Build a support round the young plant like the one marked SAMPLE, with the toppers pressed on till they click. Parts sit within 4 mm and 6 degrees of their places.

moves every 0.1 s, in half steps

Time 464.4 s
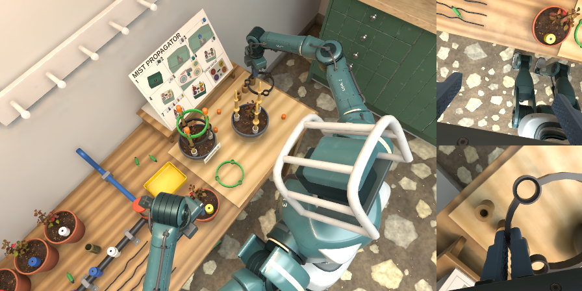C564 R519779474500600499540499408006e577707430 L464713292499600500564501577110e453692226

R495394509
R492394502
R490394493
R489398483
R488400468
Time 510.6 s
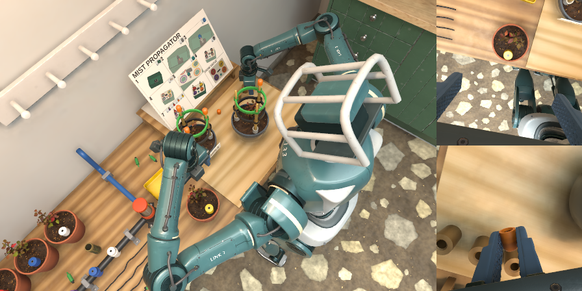C564 R515794460506599491493492401018e581713466 L467713328499600500564501577110e456692262

R492456493480478523500
R491456491480478523500e539492503
R490454490479478525500
R492454489479478525500
R493456487480478523500
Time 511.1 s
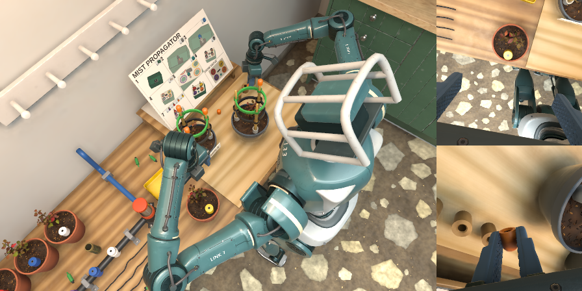C564 R513782458487595473518475405018e592711466 L467713328499600500564501577110e456692262

R492454486482478524500
R490454485482478524500
R491454484480478523500
R491454484480478523500
R490456481480478523500
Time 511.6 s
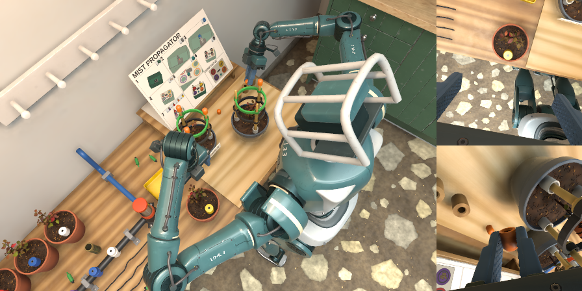C564 R511769453474585453543467416018e598713466 L467713328499600500564501577110e456692262

R490454481479478525500
R491454479480478523500
R491454479480478523500
R489454478480478523500
R490456476479478525500
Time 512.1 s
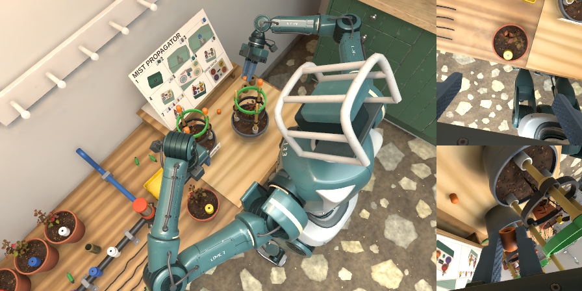C564 R508757448469568433567466434018e599715466 L467713328499600500564501577110e456692262

R488456475481478526500e490502501
R489458474482478524500
R489456474480476523500
R490458472480476523500
R488458471480478523500
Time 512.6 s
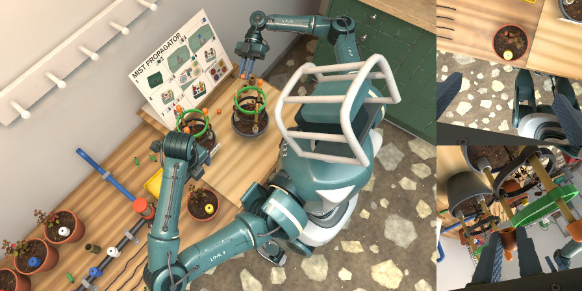C564 R505745441472548417586474456018e594717466 L467713328499600500564501577110e456692262

R488460471480478523500
R489462469480478523500
R489464466480478523500
R489466466480478523500
R488468464482478524500
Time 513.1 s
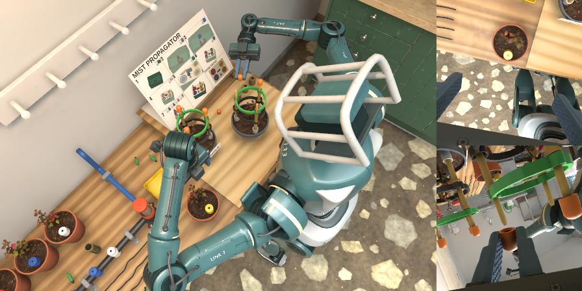C564 R502735432482526405597489479018e586722466 L467713328499600500564501577110e456692262

R487474461482478524500
R488480459481480522500
R485490456489488512500
R483498456
R488502471
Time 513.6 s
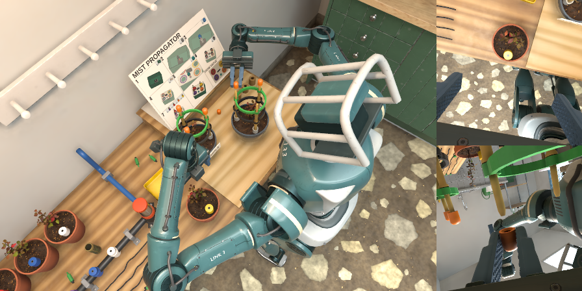C564 R498732421491515402600500491018e578726464 L467713328499600500564501577110e456692262

hold
R500500500
Re502492501
hold
hold
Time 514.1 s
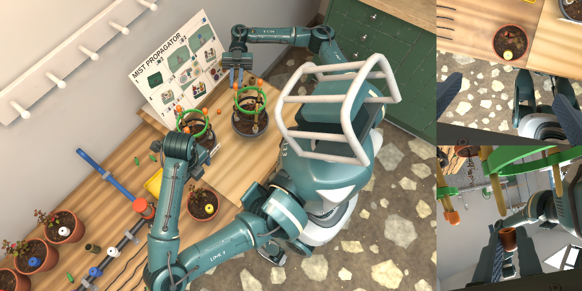C564 R498732420491515402600500491018e578725464 L467713328499600500564501577110e456692262

hold
hold
R501512498
R500526496
R499530497
R500530500
